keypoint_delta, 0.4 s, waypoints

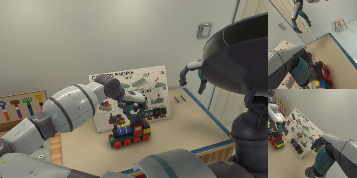R 295 568 868, -5 100 -4, -67 0 74, 76, tips 22 10 153, 34 106 155, 9 106 155. L 23 674 761, 7 100 5, -82 8 -57, 0, tips 24 -46 133, 28 -66 136, 9 -55 93. Base. Camera 822, 1 56 83, 100 -2 0

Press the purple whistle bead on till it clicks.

R500500500503500496497500503t500499500i500500500m500500500 L500509500t500495498i500504498m500500500 B500500500
